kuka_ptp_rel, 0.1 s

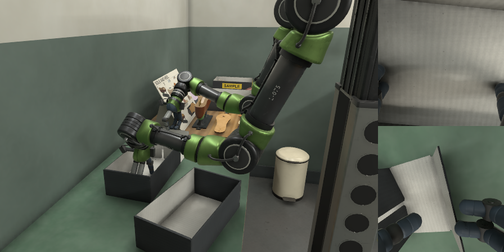R joints 21 13 94 57 -103 97, 547 -266 89, 11 23 -97, -22 -94 -25, 36, tips 0 -29 129, 12 27 131, -12 21 127. L joints -12 15 82 38 -89 100, 554 53 16, 4 1 -100, -7 -100 -2, 126, tips 0 76 146, 12 -75 146, -12 -72 147. Torso joints 642. Base. Camera 186 905 552, 22 -92 -34, -97 -23 0

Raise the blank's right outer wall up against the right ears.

R: PTP_REL {A1 -0.01, A2 -0.02, A3 0.05, A4 0.00, A5 -0.01, A6 0.03}
R: GRIP(42.6)
R: SET_middle({middle_x 0.0, middle_y 2.1, middle_z 1.0})
L: GRIP(125.8)
L: SET_middle({middle_x 0.0, middle_y -1.1, middle_z 0.6})
